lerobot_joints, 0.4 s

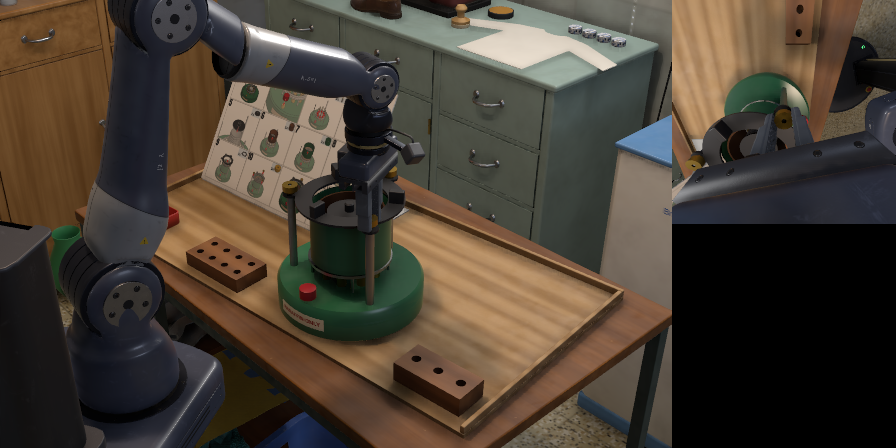R joints 39 22 91 -1 67 59, 374 -259 226, 0 -1 -100, -99 13 0, 24. Torso joints 505. Base. Camera -803 -616 946, 81 28 -51, 32 -95 -2
{"j1.pos": 39.1, "j2.pos": 21.9, "j3.pos": 91.2, "j4.pos": -0.6, "j5.pos": 66.6, "j6.pos": 58.8, "grip.pos": 22, "t1.pos": 505.1, "forward.pos": 0.0, "left.pos": 0.0, "turn_left.pos": 0.0}

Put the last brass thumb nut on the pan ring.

{"j1.pos": 39.3, "j2.pos": 22.0, "j3.pos": 91.2, "j4.pos": -0.1, "j5.pos": 66.5, "j6.pos": 112.5, "grip.pos": 18, "t1.pos": 505.0, "forward.pos": 0.0, "left.pos": 0.0, "turn_left.pos": 0.0}
